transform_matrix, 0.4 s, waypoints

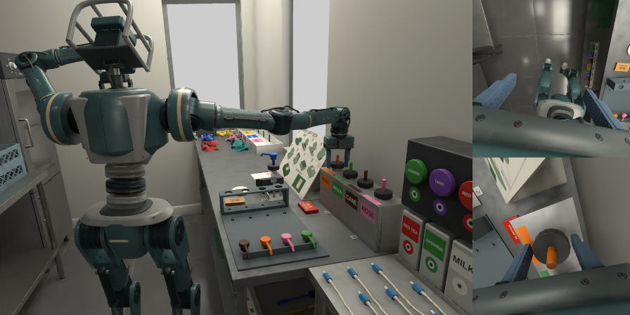R 277 -777 189, 0 1 -100, 14 -99 -1, 64. L 322 144 487, 0 0 -100, 0 -100 0, 110. Base. Camera -968 -473 595, 96 9 -28, 8 -100 -5
right matrix: 0.990 0.143 -0.002 0.277 0.143 -0.990 0.010 -0.777 0.000 -0.010 -1.000 0.189; gripper: 0.064
left matrix: 1.000 0.000 -0.001 0.322 0.000 -1.000 0.000 0.144 -0.001 0.000 -1.000 0.487; gripper: 0.110
base: 0.000 0.000 0.000

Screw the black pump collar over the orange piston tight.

right matrix: 0.893 0.450 0.001 0.277 0.450 -0.893 0.011 -0.776 0.006 -0.009 -1.000 0.189
